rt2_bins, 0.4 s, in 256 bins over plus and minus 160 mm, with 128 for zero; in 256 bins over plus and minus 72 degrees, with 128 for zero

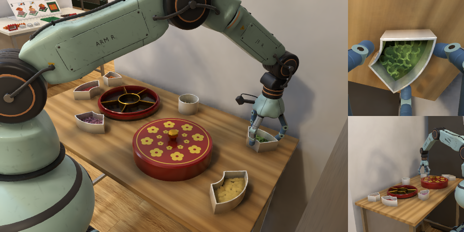R 524 -354 41, 0 0 -100, 98 -18 0, 86, tips 0 -56 147, 42 24 147, -42 24 147. Base. Camera -227 -514 556, 69 48 -54, 58 -81 3

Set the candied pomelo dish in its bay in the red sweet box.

0 128 128 128 128 128 128 116 128 129 128 125 126 128 130 126 128 128 128 128
